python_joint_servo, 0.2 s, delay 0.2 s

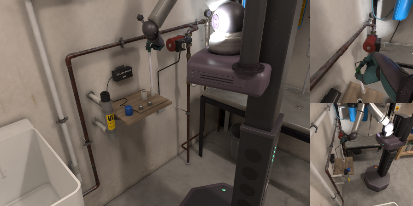R joints 39 51 37 112 63 -65 14, 568 -200 305, 65 -16 -75, -20 -98 3, 1, tips 21 32 124, 21 60 125, 6 36 72, -9 33 67, -20 34 62. Torso joints 856. Base. Camera -236 842 663, 54 -70 -47, -81 -58 -6
arm.servo_j([0.675, 0.899, 0.652, 1.947, 1.092, -1.136, 0.250])
arm.gripper.move(0.001)
arm.move_thumb(0.021, 0.032, 0.124)
arm.move_index(0.021, 0.060, 0.125)
arm.move_middle(0.006, 0.036, 0.072)
arm.move_ring(-0.009, 0.033, 0.067)
arm.move_little(-0.020, 0.034, 0.062)
torso.move(0.856)
base.move(0.000, 0.000, 0.000)

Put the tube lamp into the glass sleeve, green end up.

arm.servo_j([0.649, 0.769, 0.752, 1.958, 1.271, -1.174, 0.142])
arm.gripper.move(0.000)
arm.move_thumb(0.021, 0.041, 0.122)
arm.move_index(0.020, 0.052, 0.123)
arm.move_middle(0.006, 0.035, 0.073)
arm.move_ring(-0.010, 0.033, 0.066)
arm.move_little(-0.019, 0.034, 0.062)
torso.move(0.857)
